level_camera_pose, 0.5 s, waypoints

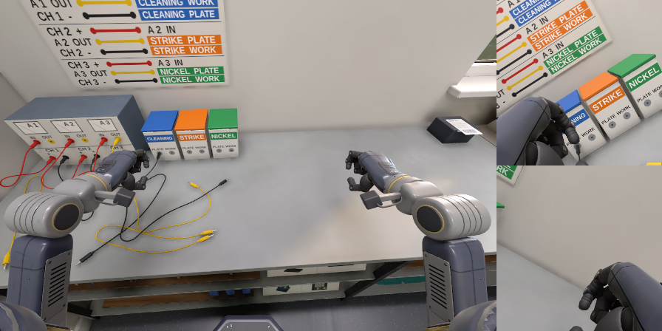R 271 404 357, -15 87 48, 0 -48 88, 10, tips 17 29 106, 18 65 108, 7 44 74, -10 40 66, -21 39 60. L -278 401 360, 14 87 48, 1 48 -88, 11, tips 17 -29 106, 18 -65 108, 6 -43 74, -10 -40 66, -22 -39 59. Base. Head 0 46. Camera 581, 0 72 70, 100 0 0
R568601339485587548500452588010t500500500i500500500m500500500r500500500l500500500 L431600340514587548501548412011t500500500i500500500m500500500r500500500l500500500 B500500500 E500500

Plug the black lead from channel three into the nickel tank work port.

R567601339485587548500452588010i499501500m500501499 L430600340514587548501548412011 B497465479
